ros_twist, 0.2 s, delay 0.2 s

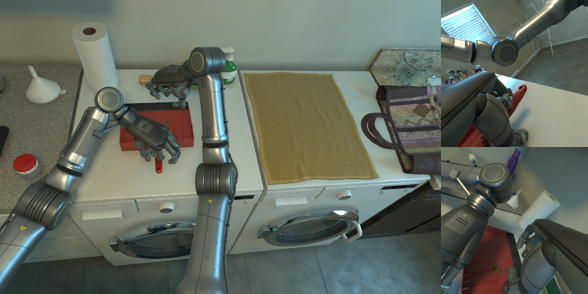R 803 -234 1048, 0 4 -100, 54 84 3, 28, tips 20 24 128, 19 87 129, 8 52 88, -12 48 78, -26 47 71. L 648 -202 940, -16 -20 -97, 46 85 -25, 41, tips 18 -12 147, 25 -50 76, 5 -92 147, -15 -101 145, -31 -98 131. Camera 146 -244 1773, 54 -17 -82, -12 -99 12

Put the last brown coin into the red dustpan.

right_twist: {linear: {x: 0.000, y: 0.000, z: 0.000}, angular: {x: 0.00, y: 0.00, z: 0.00}}
right_gripper: {position: 0.028}
right_thumb: {thumb_x: 0.000, thumb_y: 0.000, thumb_z: 0.000}
right_index: {index_x: 0.000, index_y: 0.000, index_z: 0.000}
right_middle: {middle_x: 0.000, middle_y: 0.000, middle_z: 0.000}
right_ring: {ring_x: 0.000, ring_y: 0.000, ring_z: 0.000}
right_little: {little_x: 0.000, little_y: 0.000, little_z: 0.000}
left_twist: {linear: {x: 0.000, y: 0.000, z: 0.000}, angular: {x: 0.00, y: 0.00, z: 0.00}}
left_gripper: {position: 0.037}
left_thumb: {thumb_x: 0.002, thumb_y: -0.013, thumb_z: 0.001}
left_index: {index_x: 0.000, index_y: 0.000, index_z: 0.000}
left_middle: {middle_x: 0.000, middle_y: 0.000, middle_z: 0.000}
left_ring: {ring_x: 0.000, ring_y: 0.000, ring_z: 0.000}
left_little: {little_x: -0.003, little_y: -0.018, little_z: -0.003}
